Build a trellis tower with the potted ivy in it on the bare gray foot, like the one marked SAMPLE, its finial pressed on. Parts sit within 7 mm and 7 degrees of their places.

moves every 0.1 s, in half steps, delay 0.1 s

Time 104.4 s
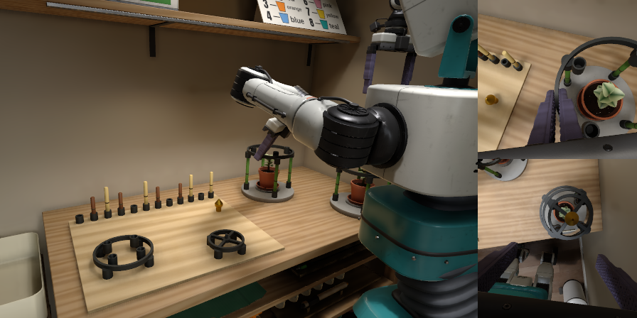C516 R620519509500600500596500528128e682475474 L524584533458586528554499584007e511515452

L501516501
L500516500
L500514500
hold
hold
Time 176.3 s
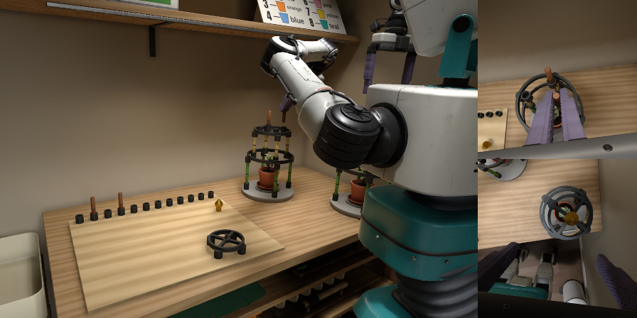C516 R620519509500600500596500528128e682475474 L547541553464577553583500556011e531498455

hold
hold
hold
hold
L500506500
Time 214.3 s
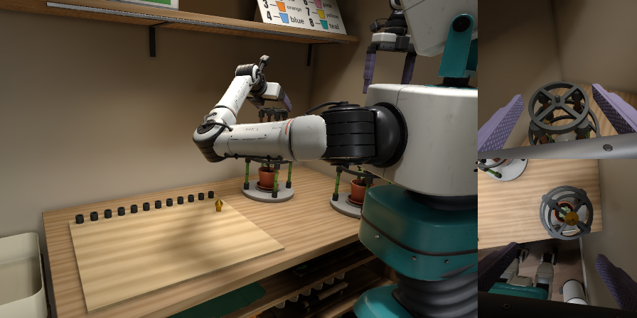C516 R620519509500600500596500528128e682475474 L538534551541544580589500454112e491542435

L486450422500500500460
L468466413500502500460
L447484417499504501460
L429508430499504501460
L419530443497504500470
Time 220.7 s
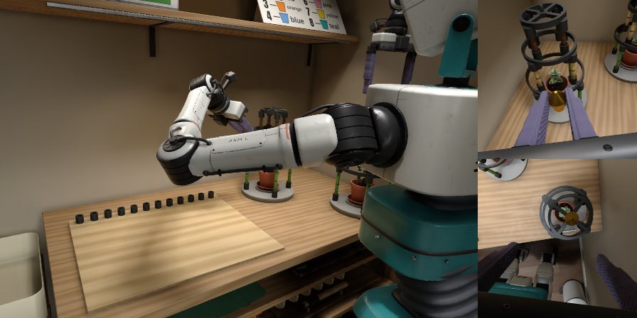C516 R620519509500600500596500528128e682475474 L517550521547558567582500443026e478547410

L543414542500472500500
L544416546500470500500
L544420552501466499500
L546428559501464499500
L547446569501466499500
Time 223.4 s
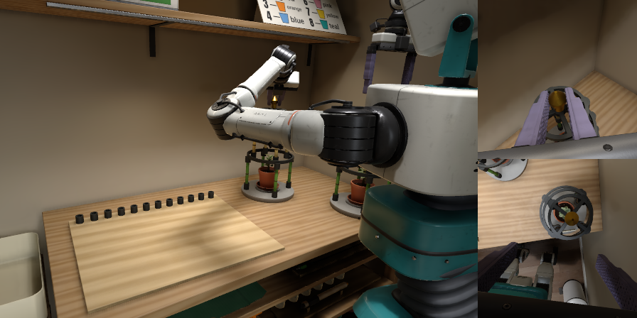C516 R620519509500600500596500528128e682475474 L538535553503557582600500496026e498534444

hold
hold
L500510500
L499516501497500500500
L497524500494500500500
L496532501493500501500
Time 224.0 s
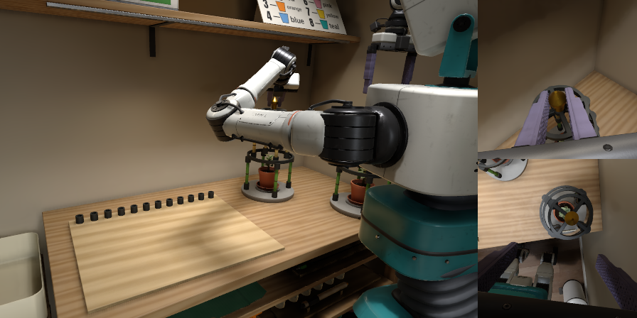C516 R620518508500600500596500528128e682475474 L538535553503556583600500496026e498535444

L496538501492500500500
L497544503
L496546504490498502500
L494548503
hold
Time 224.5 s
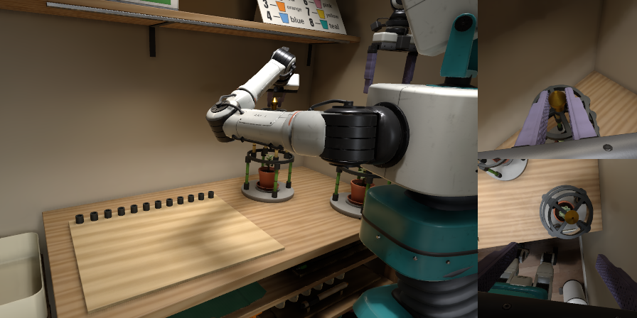C516 R620518508500600500596500528128e682475474 L538536553503556583600500496026e498535444

hold
L496538504
L497530503492500500500
L499520504494500500500
L499512501496500499500
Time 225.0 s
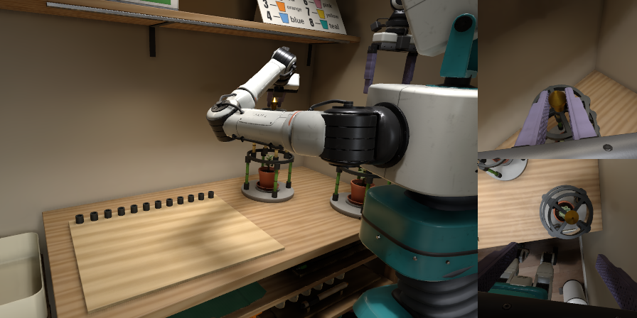C516 R620519508500600500596500528128e682475474 L538536553503556583600500496026e498535444

L499504501497500500500
L499498501
L500494503499500499500
L501492501
hold
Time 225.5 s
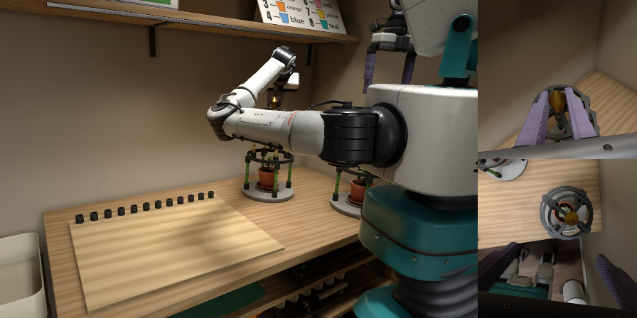C516 R620519509500600500596500528128e682475474 L537535553503557582600500496026e498534444

hold
hold
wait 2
L500502500
L499506499501500501518
hold
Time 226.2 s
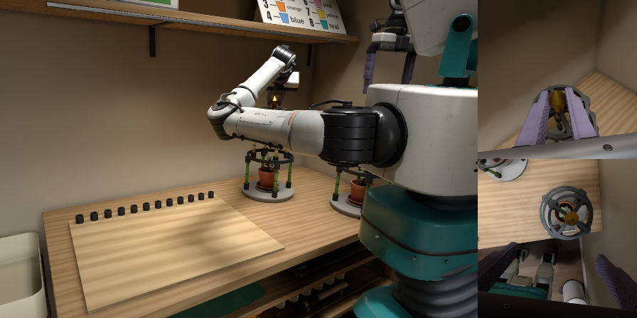C516 R620519509500600500596500528128e682475474 L538535553503557582600500496026e498534444

L500502500500500500500
hold
hold
hold
hold
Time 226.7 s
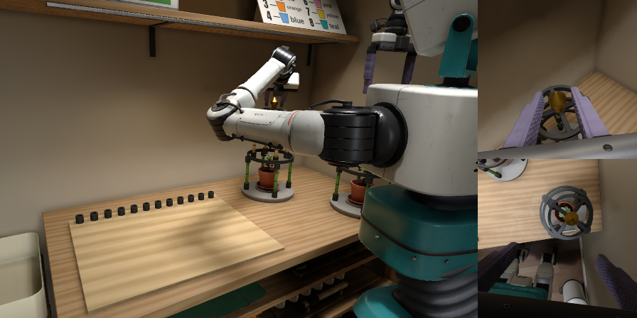C516 R620519509500600500596500528128e682475474 L538535553503557582600500496044e498534444

hold
L500490492
L500478483
L498464473
L497456460
L497458441494500500500
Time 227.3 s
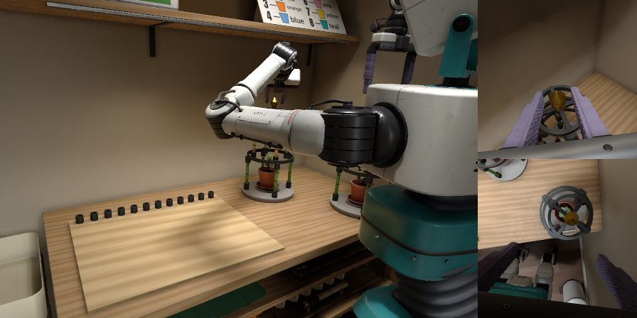C516 R620519509500600500596500528128e682475474 L537529549503557582600500496044e496531442

L495470422489500500500
L495490411486500500500
L496510404484500502500
L496524404486500500500
L496532407489500500500
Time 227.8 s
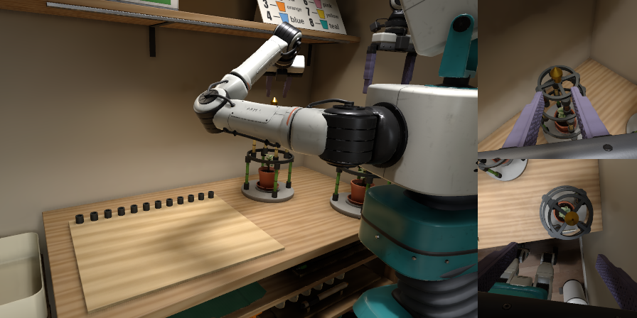C516 R620519509500600500596500528128e682475474 L536526526503564577600500496044e489529434

L498532417492500500500
L498526428494500500500
L498518445
L501512462
L500508480
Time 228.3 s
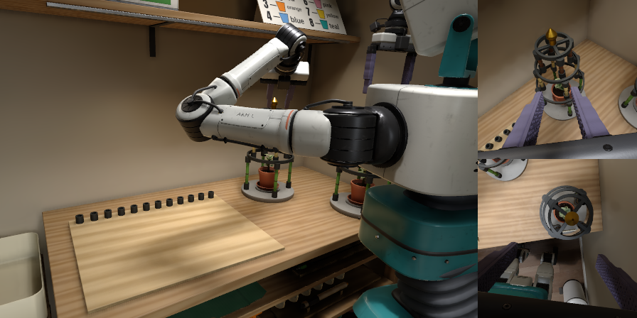C516 R620519509500600500596500528128e682475474 L536532507502567574600500496044e483531424

L500502494497500500500
hold
hold
hold
hold
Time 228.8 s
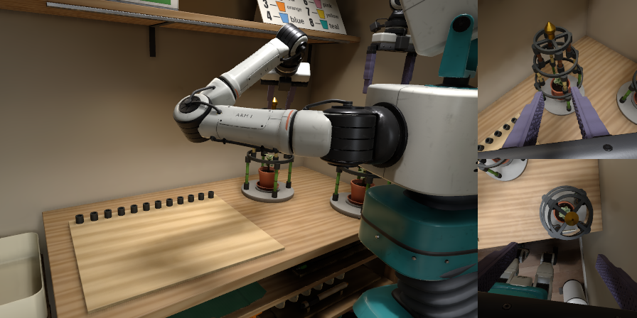C516 R620519509500600500596500528128e682475474 L536532505503568573600500496044e482531424

hold
hold
hold
hold
hold
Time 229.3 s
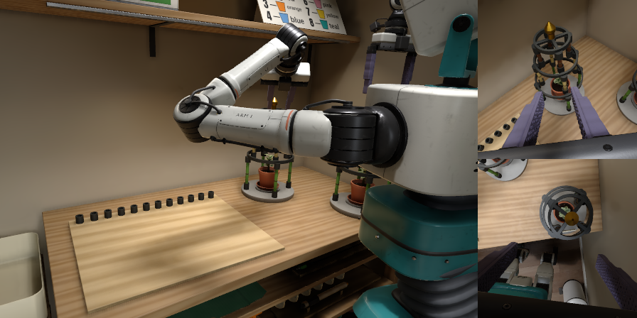C516 R620519509500600500596500528128e682475474 L536532505503568573600500496044e482531424

hold
hold
hold
hold
hold
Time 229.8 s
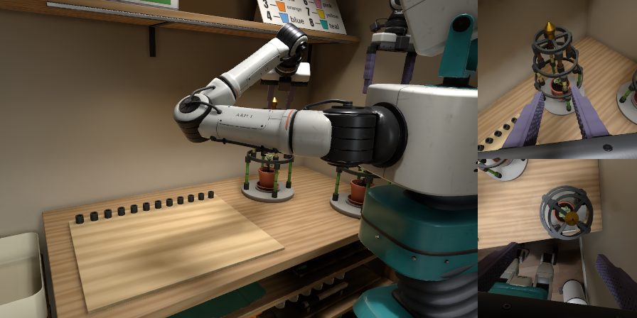C516 R620519509500600500596500528128e682475474 L536532505503568573600500496044e482531424

done
